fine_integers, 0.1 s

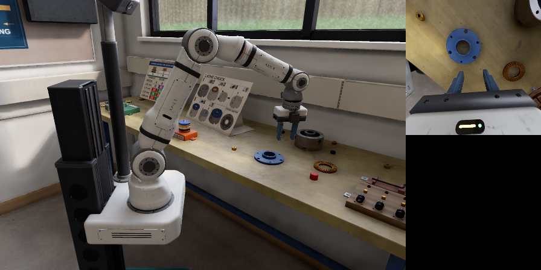R 569 165 985, -2 8 -100, 99 14 0, 45. Base. Camera 244 -782 1357, 0 93 -36, 100 0 1
56868,16478,98482,-20133,-23225,-811,4471,0,0,0

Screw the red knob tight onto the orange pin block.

61236,11155,96959,-17264,-25924,-358,4471,-2,6,-3
